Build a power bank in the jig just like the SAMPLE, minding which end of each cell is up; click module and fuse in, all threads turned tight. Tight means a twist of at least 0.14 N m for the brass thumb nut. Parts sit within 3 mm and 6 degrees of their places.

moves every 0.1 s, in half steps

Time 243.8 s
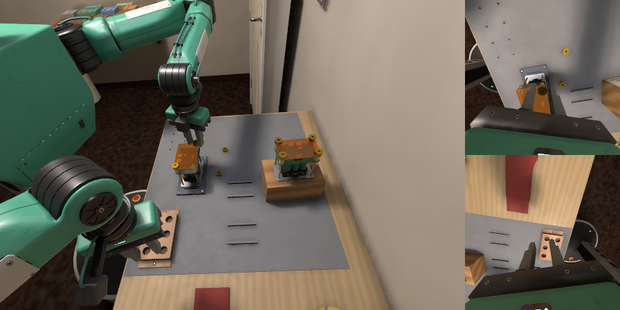C548 R451607287500600501406500467027e394546213 L463620371501600500594499466027e468554464

hold
hold
hold
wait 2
L498498501500546500500
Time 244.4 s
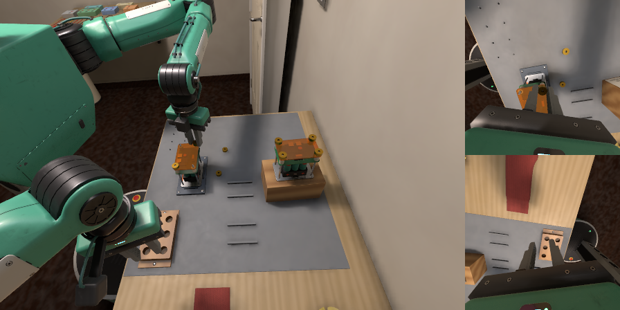C548 R451607287500600501406500467027e394546213 L463620372501600500594500466019e468554464

L498498501500594500500e500500500
L498498501500608500500
L498498501500608500500
L498498501500610500500e500502500
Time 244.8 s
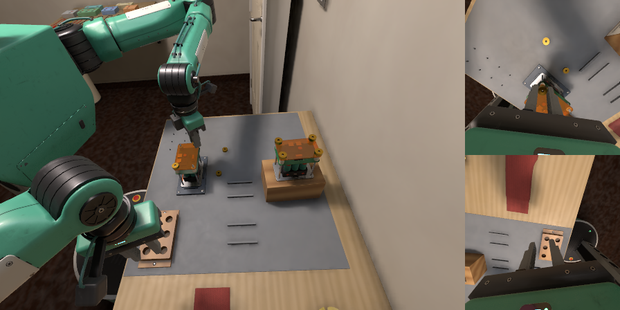C548 R451607287500600501406500467027e394546213 L463620372501600500544500410019e468555464

L498498501500610500500
L498498501500608500500
L498498501503608500500e502496496
L498498501503610500500
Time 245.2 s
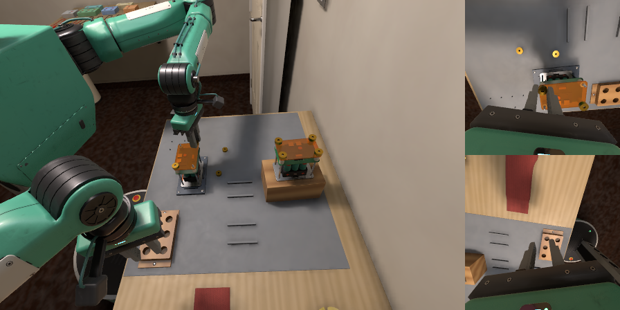C548 R451607287500600501406500467027e394546213 L463620372501600500464500407019e468555464

L498498501500610500500
L498498501500608500500e500500500
L498498501500610500500
L497498500502610499500
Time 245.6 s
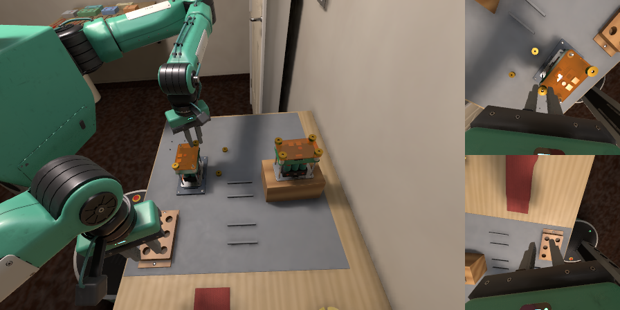C548 R451607287500600501406500467027e394546213 L463620372501600500406501465019e468555464

L497498500502608499500
L498498501501610502500e502500499
L498500501501610502500
L497498500500608500500
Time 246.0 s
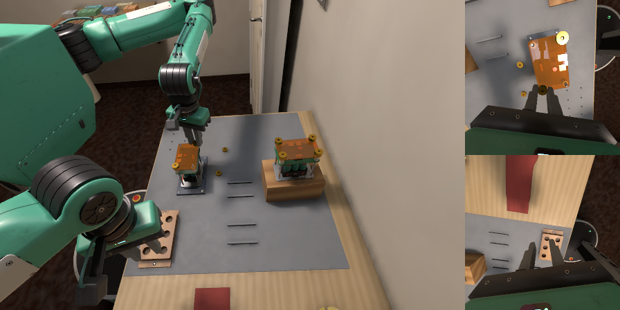C548 R451607287500600501406500467027e394546213 L463620372501600500411500546018e468556464

L497498500500610500500e500500497
L498498501500610500500
L498498501500608500500
L498498501500608500500e500500497
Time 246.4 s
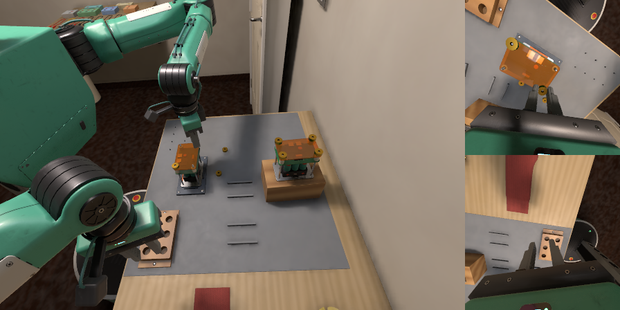C548 R451607287500600501406500467027e394546213 L463620372501600500474500597018e468557464

L498498501500610500500
L498498501500610500500
L498498501500608500500e500500500
L498498501500608500500
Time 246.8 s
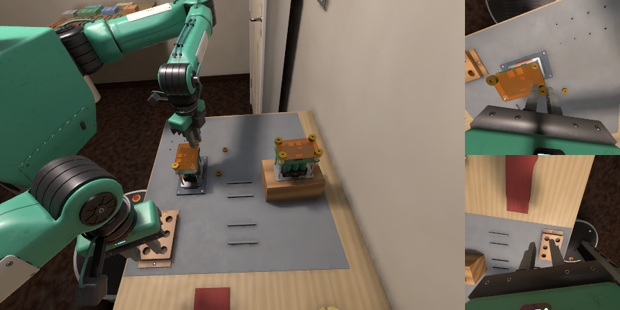C548 R451607287500600501406500467027e394546213 L463620372501600500554500584018e468556464

L498498501502610499500
L498498501502610499500e502502496
L498498501501602502500
L498498501501562502500
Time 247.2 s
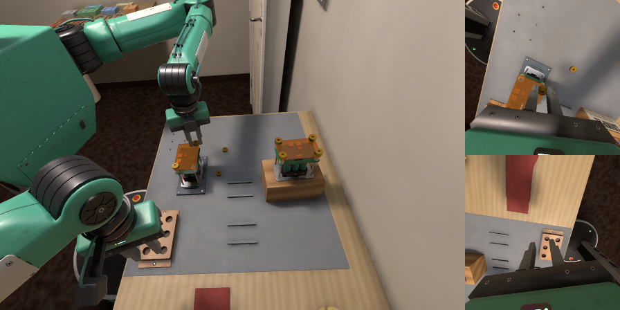C548 R451607287500600501406500467027e394546213 L463620372501600500598499519018e468557464

L497498500500522500500
hold
hold
hold
hold
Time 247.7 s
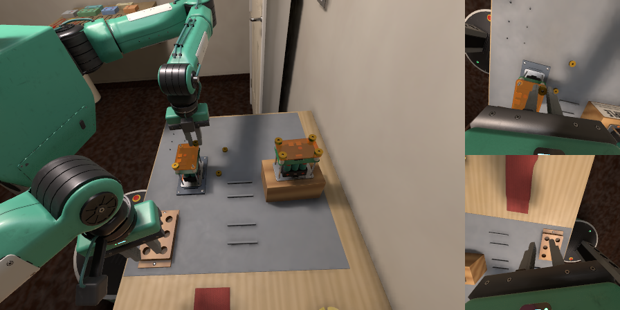C548 R451607287500600501406500467027e394546213 L463620372501600500600499509018e468557464

L498498501500452500510
L498498501499406498509e500498500
L498498501499392498500
L498498501500392500500e500494497
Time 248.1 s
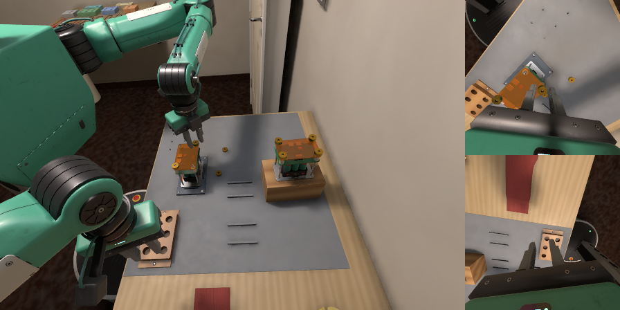C548 R451607287500600501406500467027e394546213 L463620372501600500573499568027e468557464

L498500501500390500500
L499498498499390498500
L497498500499392498500
L498500501500392500500e502498499
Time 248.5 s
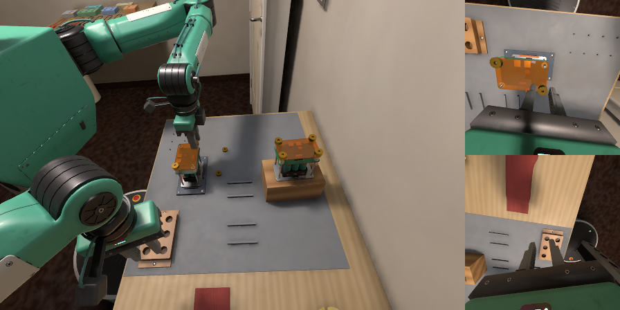C548 R451607287500600501406500467027e394546213 L463620371501600500499500600027e468557464

L498500501500390500500
L498498501499390498500
L498498501499392498500e500500500
L498498501500392500500
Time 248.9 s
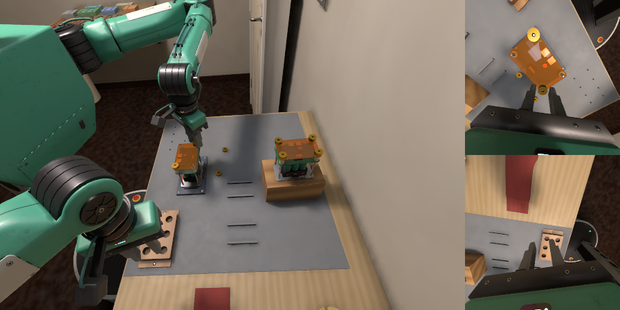C548 R451607287500600501406500467027e394546213 L463620372501600500425501566027e468556464

L497498500500390500500e502494499
L497500500500390500500
L498498501499390498500
L498498501499392498500e500498500
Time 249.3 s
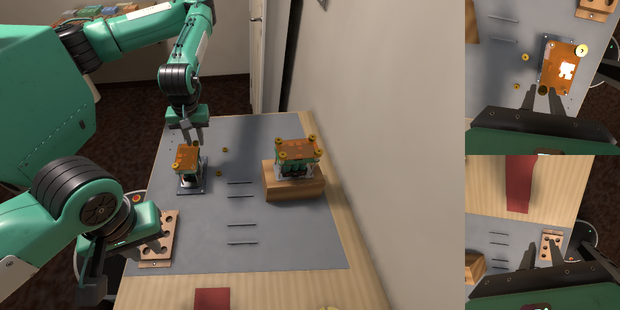C548 R451607287500600501406500467027e394546213 L463620372501600500401501489027e468556464

L498498501500392500500
L497498500500390500500
L497498500499390498500e500496500
L498498501499392498500
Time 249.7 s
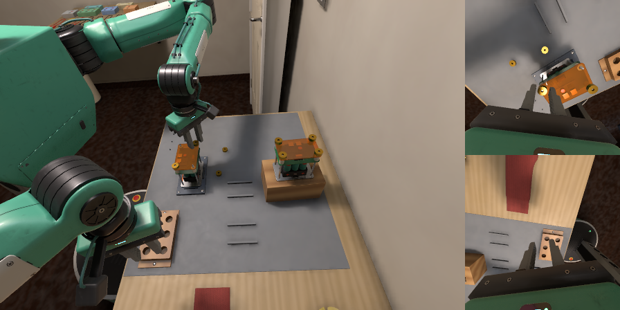C548 R451607287500600501406500467027e394546213 L463620371501600500442501419027e468555464

L498498501497392500500
L498500501498390501500
L498500501500390500500e502494496
L498498501499392498500
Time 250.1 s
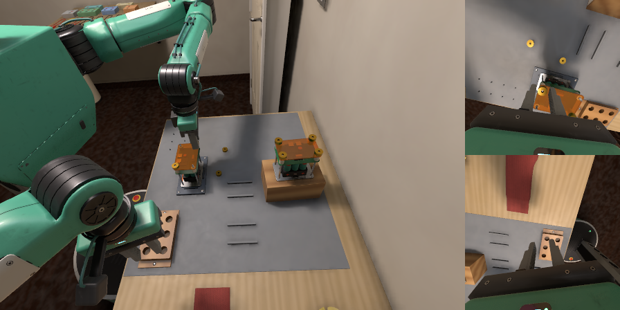C548 R451607287500600501406500467027e394546213 L463620372501600500521500402027e468555464

L497498500499392498500
L498500501500390500500
L498498501500390500500e500496497
L498498501499400498500
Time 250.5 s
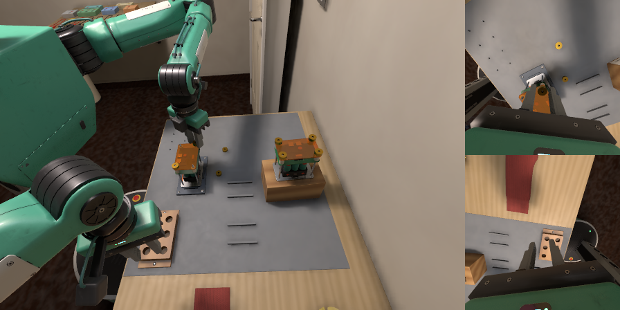C548 R451607287500600501406500467027e394546213 L463620372501600500586499449027e468554464

L497498500499438498500
hold
L498498501
L498498501500500500473
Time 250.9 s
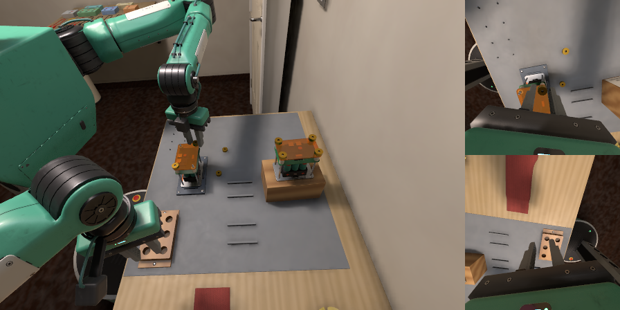C548 R451607287500600501406500467027e394546213 L463620371501600500594499465027e468554464

hold
hold
hold
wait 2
L498500501500546500500
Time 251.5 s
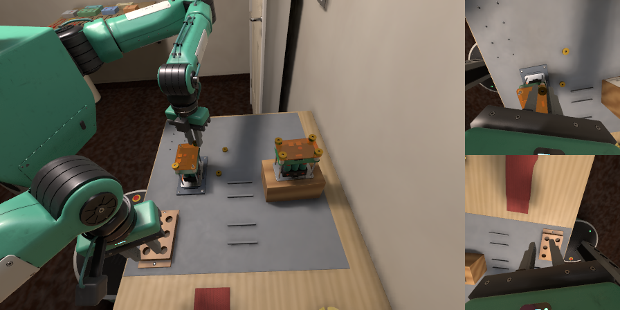C548 R451607287500600501406500467027e394546213 L463620372501600500592499461019e468554464

L498500501500592500500e500498497
L498500501501608502500
L498500501501610502500
L498500501501610502500
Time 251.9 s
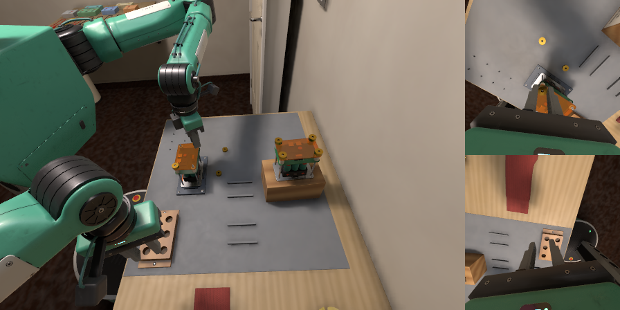C548 R451607287500600501406500467027e394546213 L463620372501600500534500406019e468555464

L498500501500608500500e500500500
L498500501500608500500
L498500501502610499500
L498500501502610499500
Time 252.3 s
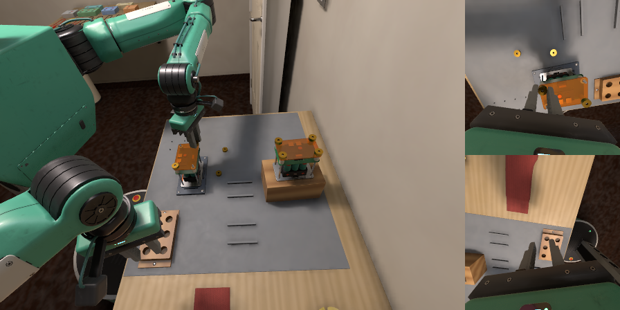C548 R451607287500600501406500467027e394546213 L463620372501600500454500411019e468555464

L498500501503610500500e503502497
L498500501503608500500
L498498501500608500500
L498498501500610500500e499498496
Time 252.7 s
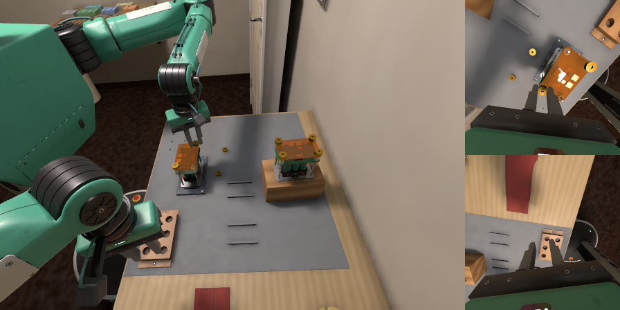C548 R451607287500600501406500467027e394546213 L463620372501600500403501474019e468556464

L498498501502610499500
L498498501502610499500
L498500501500610500500e500500500
L498498501500608500500
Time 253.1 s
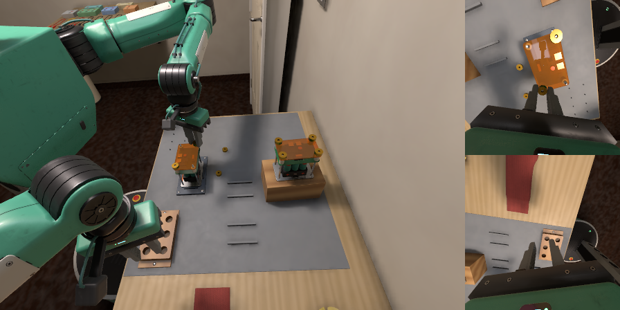C548 R451607287500600501406500467027e394546213 L463620372501600500416501554019e468556464

L498500501502608499500
L498500501502610499500
L498498501501610502500e502500499
L498498501501610502500
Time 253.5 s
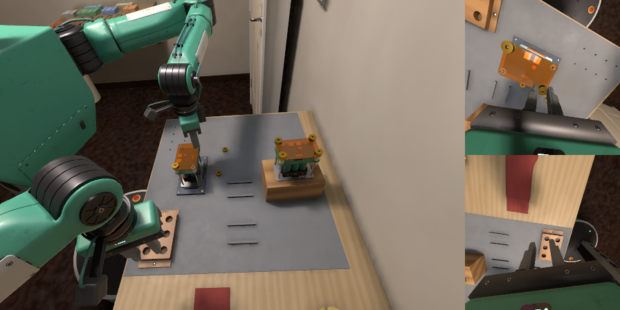C548 R451607287500600501406500467027e394546213 L463620372501600500483500599019e468556464

L497500500500610500500
L497500500500610500500e501502502
L498500501500610500500
L498500501500610500500
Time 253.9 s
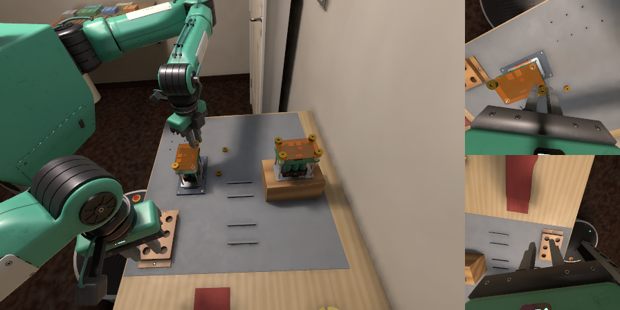C548 R451607287500600501406500467027e394546213 L463620371501600500554500584018e468556464

L497500503500604500500
L498500501501578502500e500496497
L498500501501552502500
L498500501500540500500
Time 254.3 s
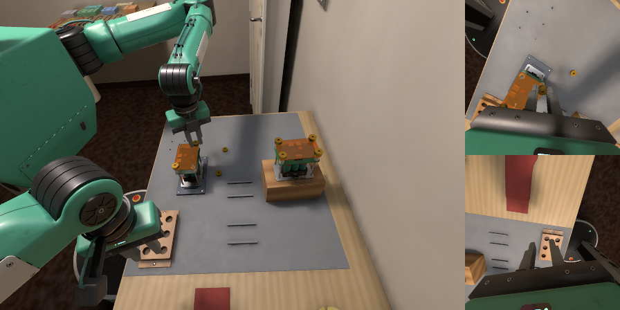C548 R451607287500600501406500467027e394547213 L463620371501600500593499536018e468556464

R498500501 L498498501500490500500
hold
hold
hold
hold
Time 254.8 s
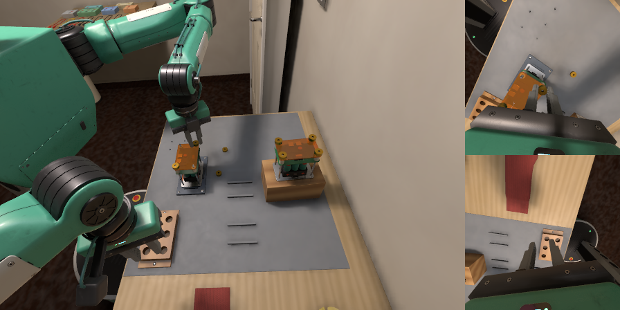C548 R451607287500600501406500467027e394547213 L463620372500600500590500543018e468557464

L500498500499454498510
L500498500499412498509e500496500
L498500501500398500500
L497500500500396500500
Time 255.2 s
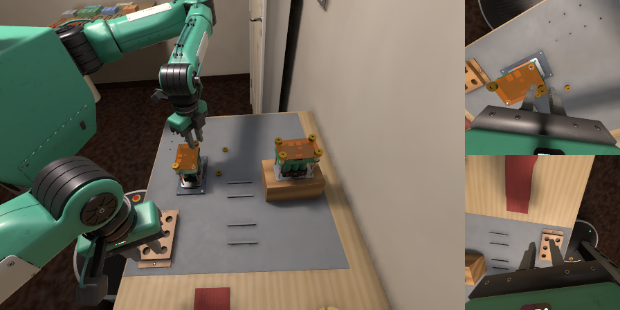C548 R451607287500600501406500467027e394547213 L463620371500600500548500588027e468556464

L497498500500396500500e500496497
L498498501500398500500
L498498501500398500500
L497498503500404500500
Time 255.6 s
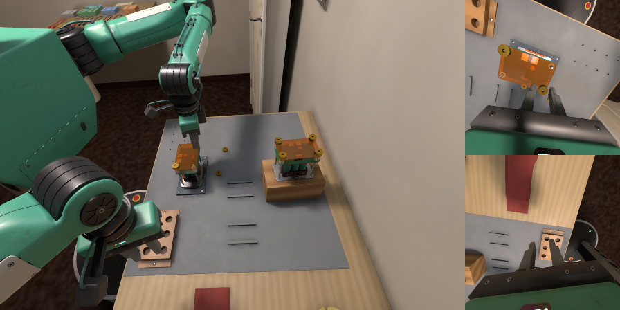C548 R451607287500600501406500467027e394547213 L463620371500600500472500596027e468556464

R498498501 L498500501500440500500e502498496
hold
hold
L497498503502500499473
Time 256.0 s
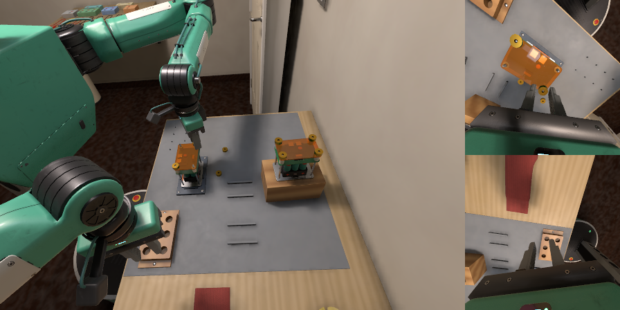C548 R451607287500600501406500467027e394546213 L463620371500600500456500590024e468556464

hold
L497498500
hold
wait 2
L498498501500544500500
